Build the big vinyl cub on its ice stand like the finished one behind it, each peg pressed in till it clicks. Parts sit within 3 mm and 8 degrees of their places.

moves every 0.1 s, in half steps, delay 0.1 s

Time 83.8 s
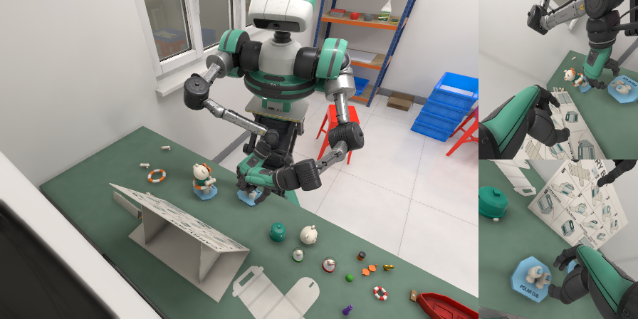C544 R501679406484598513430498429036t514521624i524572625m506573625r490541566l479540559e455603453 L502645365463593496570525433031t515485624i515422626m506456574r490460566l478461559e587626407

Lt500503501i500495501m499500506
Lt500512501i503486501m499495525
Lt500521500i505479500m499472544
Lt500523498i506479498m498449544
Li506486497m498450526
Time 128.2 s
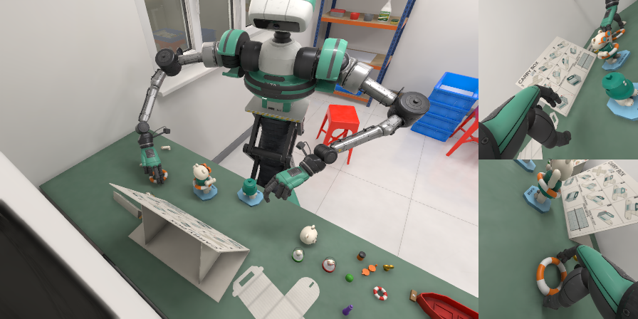C544 R397694437488599493546500411083t515500625i524601626m506595625r490540566l479539560e416599523 L526665376471593477589535528060t515491624i524416625m506416625r490460566l479461560e638608420

Rt501500500m500499500
Rt500507500i500498500m500497500r500500499l500500499
Rt500508501i500497501r500500497l500501498
Rt500508501i500496501m500496500l500500498
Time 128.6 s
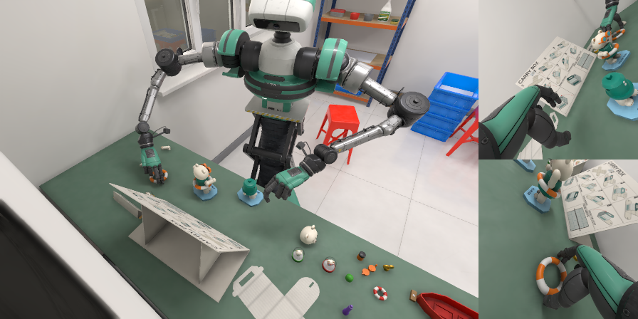C544 R397694437488599493546500411080t515502624i524601626m506594625r490540566l479539559e416599523 L526665376471593477589535528060t515491624i524416625m506416625r490460566l479461560e638608420

Rt500507500m500494500r500500497l500500498
Rr500501498l500501498
Rt499505500r500501498
R500498500t499505500i500499500m500493500
R500488500t499506500
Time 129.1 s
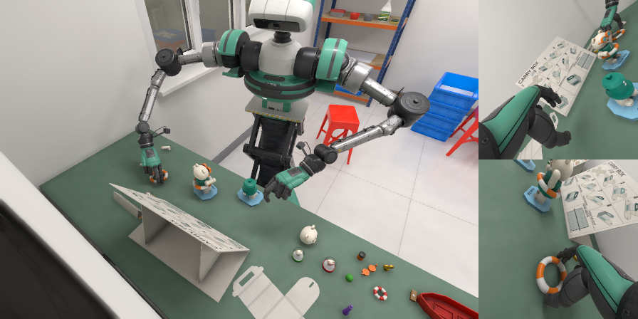C544 R397694437488599493546500411077t515504624i524599626m506593625r490541562l478540556e416599523 L526665376471593477589535528060t515491624i524416625m506416625r490460566l479461560e638608420

R500474500t500506500
R504446498500498500500t501506500i500498500m500495500e500474522
R512418496t501506500i500496500m500496500l501500499e501468533
R523394493500498500500t501507500i500495500m500496500r500500499e504470543
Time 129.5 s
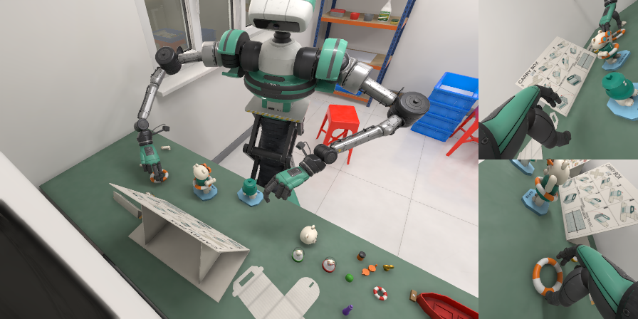C544 R397689437488599493547500412067t515510624i524597626m506587625r490541562l478540556e415597525 L525665376471593477589535528060t515491624i524416625m506416625r490460566l479461560e638608420

R526406493500498500500t500502500i500500499m500496500r500499504l500499504e505480536
R517446494t500503500i500499499m500495500r500499505
Rt499502500i500499499m500495500
Rt500503500i500496500m500495500
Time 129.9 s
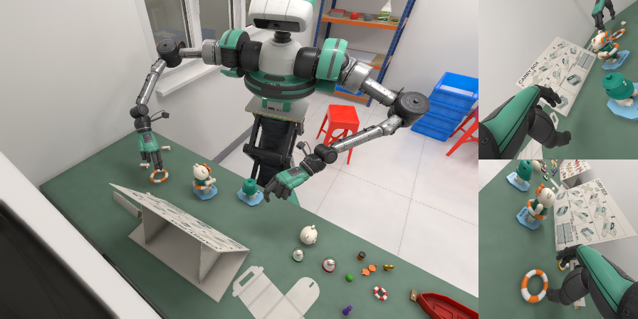C544 R401672436488599493548500412058t515514624i524594626m506582625r490540565l478539558e416592532 L526665376470593477589536528060t515491624i524416625m506416625r490460566l479461560e638608420

Rt500503500i500495500m500495500
Rt500503500i500495500m500495500
Rt500503500i500496500m500495500
Rt500503500i500495500m500495500
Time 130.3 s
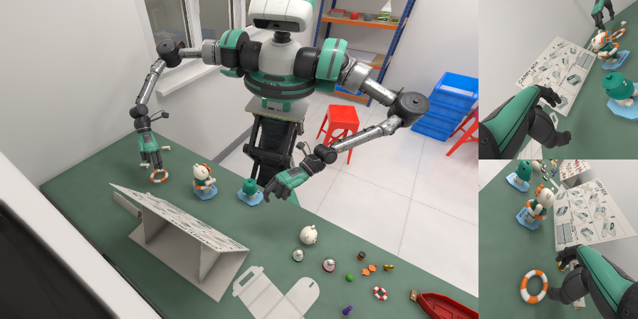C544 R401672435488599493548500412049t515518624i523588625m506575625r490540566l478539560e416592532 L525665376471593477589535528060t515491624i524416625m506416625r490460566l479461560e638608420

Rt500503500i500495500m500495500
Rt500503500i500496500m500495500
Rt500503500i500495500m500495500
Rt500504500i500495500m500495500
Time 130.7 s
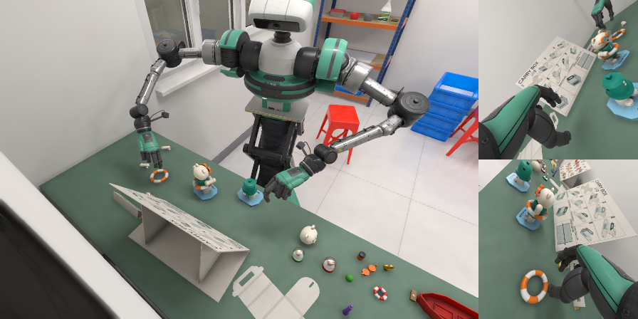C544 R401672436488599493548500412040t515521624i523583625m506569625r490540566l478539560e416592532 L526665376471593477589535528060t515491624i524416625m506416625r490460566l479461560e638608420

Rt500504500i500495500m500495500
Rt500504500i500495500m500495500
Rt500504500i500495500m500495500
Rt500504500i500495500m500495500
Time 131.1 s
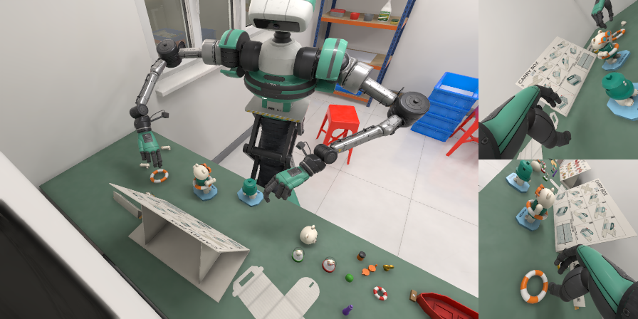C544 R401672436488599493548500412029t515526625i523577626m506563625r490540566l478539560e416592532 L526665376471593477589535528060t515491624i524416625m506416625r490460566l479461560e638608420

Rt500505500i500495500m500495500
Rt500504500i500495500m500495500
Rt500504500i500495500m500495500
Rt500505500i500495500m500495500
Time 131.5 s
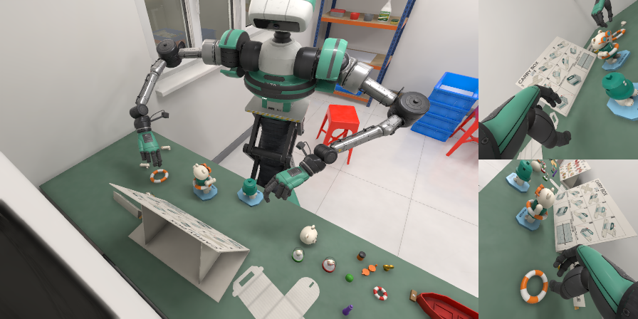C544 R401672435488599493548500412018t515531625i523570626m506557625r490540566l478539560e416592532 L526665376471593477589535528060t515491624i524416625m506416625r490460566l479461560e638608420

Rt500505500i500495500m500495500
Rt500505500i500495500
Rt500505500i500494500
Rt499505500i500494500
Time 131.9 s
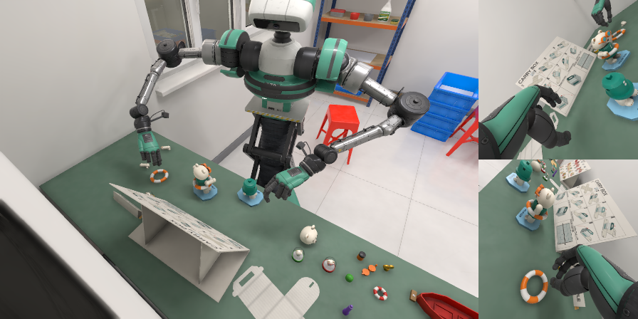C544 R401672435488599493548500412006t516536625i523564626m506551626r490540566l478539560e416592532 L526665376471593477589535528060t515491624i524416625m506416625r490460566l479461560e638608420

R498502501t499496500i500497500m500510500
R489518501504504494500t500489500i500505500m500515500
R480534501508508485500t500483500i500512500m500519500
R476542501509510482500t500482500i500516500m500518500
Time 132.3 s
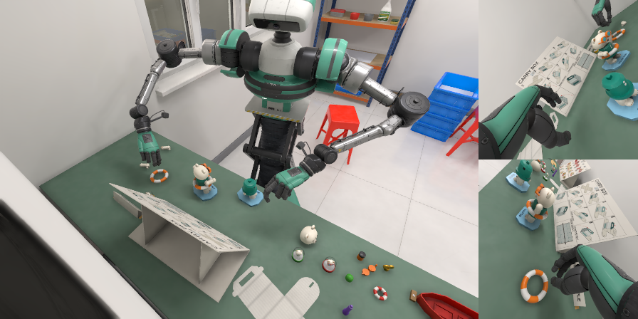C544 R400673436489599494547500412009t515535625i523560626m506558625r490540566l478539560e416592531 L526665376471593477589535528060t515491624i524416625m506416625r490460566l479461560e638608420

R478540500508508485500t500481500i500518500m500518500
R485526501504506491500t500482500i500518500m500518500
R494512501503502496500t500481500i500518500m500518500
R498502501502500499500t500482500i500517500m500518500
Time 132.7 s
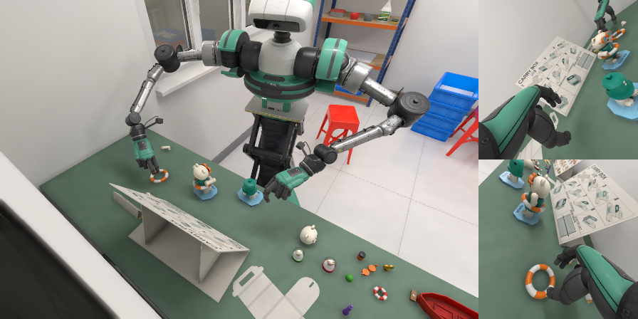C544 R397681436500600499542499409054t515513625i523582626m506581626r490540566l478539560e415595524 L525665376471593477589535528060t515491624i524416625m506416625r490460566l479461560e638608420

Rt500482499i500514500m500518500
Rt500487498i500511499m500513500
Ri500507498
hold
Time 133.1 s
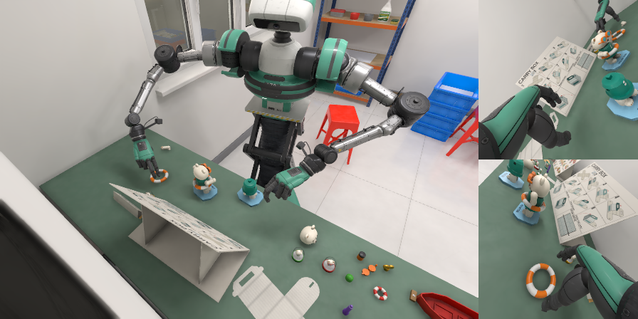C544 R397681436501600500542500409096t515491624i524602626m506604626r490540566l478539560e415595523 L526665376471593477589535528060t515491624i524416625m506416625r490460566l479461560e638608420

R500500500
R500506500
R502516499
R503532501
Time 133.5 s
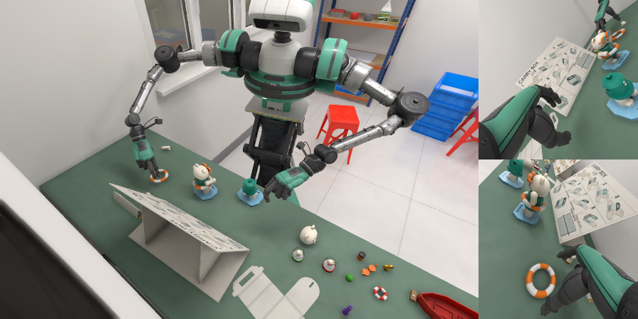C544 R396682436500600500542500409096t515488623i523602626m506606626r490540566l478539560e415595523 L526665376471593477589535528060t515491624i524416625m506416625r490460566l479461560e638608420

R503542501500498500500
R506548504
R505544502
R505534502
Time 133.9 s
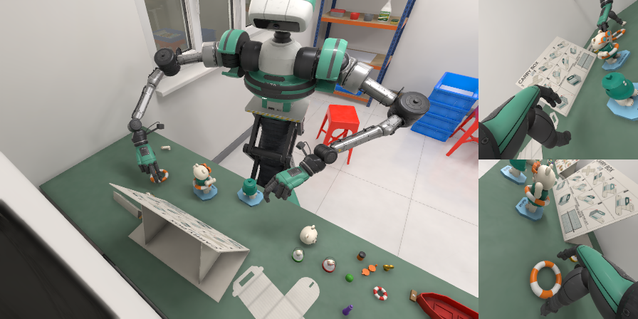C544 R397689436501600500543500410096t515488623i523601626m506606626r490540566l478539560e415598520 L526665376471593477589535528060t515491624i524416625m506416625r490460566l479461560e638608420

R503522501
hold
hold
hold
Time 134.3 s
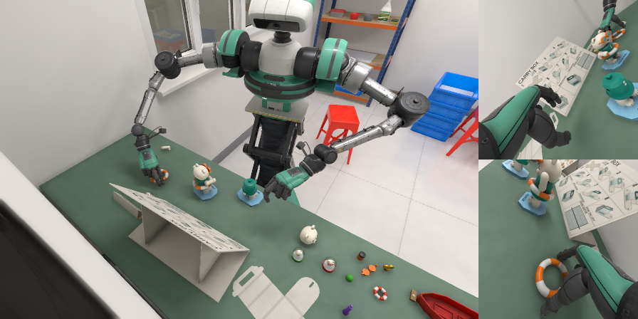C544 R398695436501600500543500410096t515488623i523601626m506606626r490540566l478539560e416600518 L526665376471593477589535528060t515491624i524416625m506416625r490460566l479461560e638608420

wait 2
R499500503
R499502503500502500500
R501504502499504498500
R500504500
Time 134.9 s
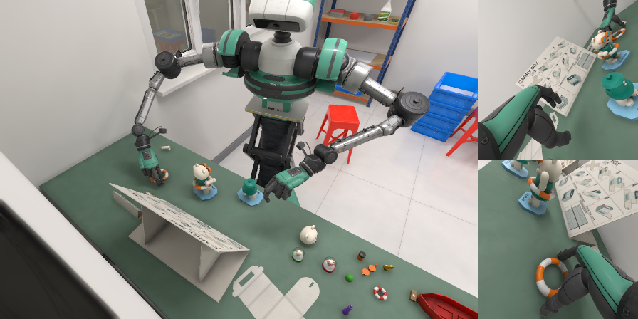C544 R398695437501600500542500409096t515488623i523601626m506606626r490540566l478539560e416600519 L526665376471593477589535528060t515491624i524416625m506416625r490460566l479461560e638608420

R500504500
R500506500
hold
R500500500
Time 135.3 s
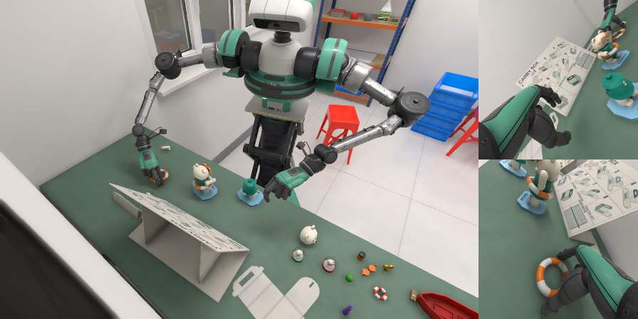C544 R398695436501600499541499409096t515488623i523601626m506605626r490540566l478539560e416601519 L526665376471593477589535528060t515491624i524416625m506416625r490460566l479461560e638608420

R500498500m500501500
Rm501501499
hold
hold
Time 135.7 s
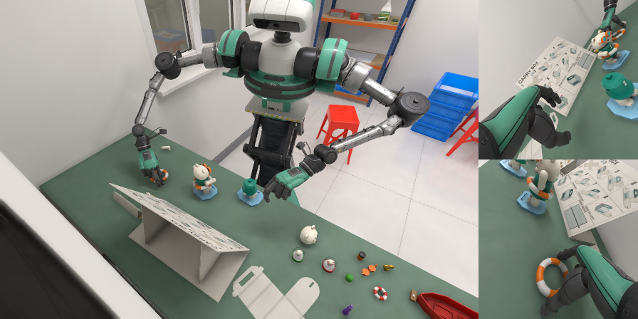C544 R398695436501600500541499409096t515488623i523601626m507606625r490540566l478539560e416601519 L526665376471593477589535528060t515491624i524416625m506416625r490460566l479461560e638608420

hold
Rm500500501
hold
Rt500509502i500498500m499494501
R501500502t500506502i500498500
Rt500506501m500496500
Rt500504500m500496500
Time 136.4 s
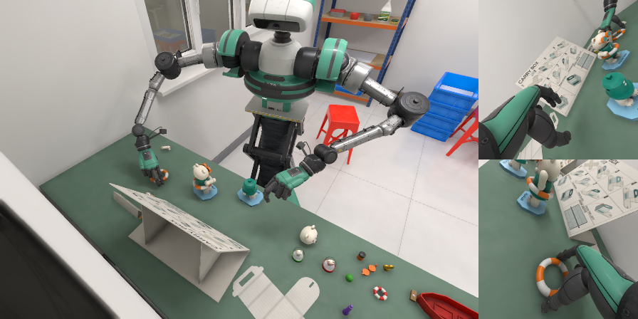C544 R398695436501600500541499409091t515493624i523597627m506603626r490540566l478539560e416601519 L526665376471593477589535528060t515491624i524416625m506416625r490460566l479461560e638608420

R500500500
Rt500504500m500496500
Rt500499500i501508498m500496500
Rm500496500
